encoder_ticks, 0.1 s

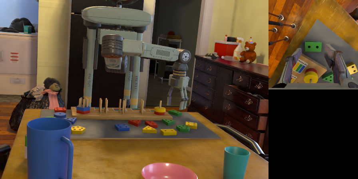R joints 17 108 -84 126 -72 84 -19, 480 281 60, 0 -1 -100, 79 61 0, 73. Torso joints 561. Base. Camera 2036 -239 451, -96 19 -20, 17 98 8
2247,3276,1087,3483,1226,3006,1831,73,561,0,0,2048

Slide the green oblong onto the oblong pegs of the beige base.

2241,3272,1079,3486,1217,2996,1843,73,561,0,0,2048
